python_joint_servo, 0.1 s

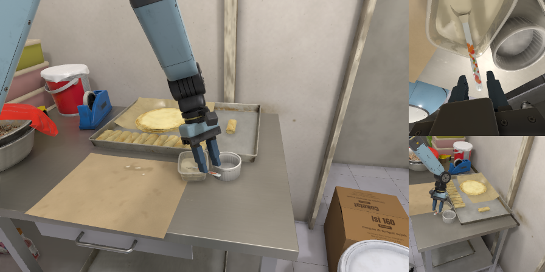R joints 66 31 10 116 -32 49 -37, 379 -494 79, -36 -3 -93, 8 -100 0, 34. Camera -57 -202 471, 73 -47 -50, -56 -83 -4
arm.servo_j([1.157, 0.550, 0.169, 2.018, -0.562, 0.847, -0.649])
arm.gripper.move(0.034)

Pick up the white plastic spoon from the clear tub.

arm.servo_j([1.155, 0.571, 0.154, 2.031, -0.579, 0.811, -0.636])
